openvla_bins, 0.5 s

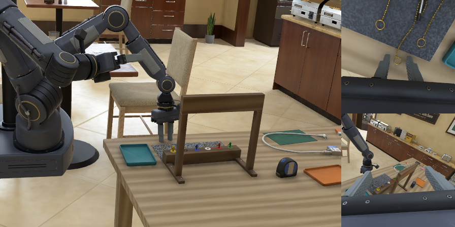R -135 -145 1402, 61 -15 77, 76 -16 -63, 110. L -20 100 1965, 0 97 24, -79 14 -59, 33. Camera 789, 9 -94 -34

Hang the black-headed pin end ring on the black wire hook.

128 128 128 128 128 128 255 128 133 129 128 128 128 36
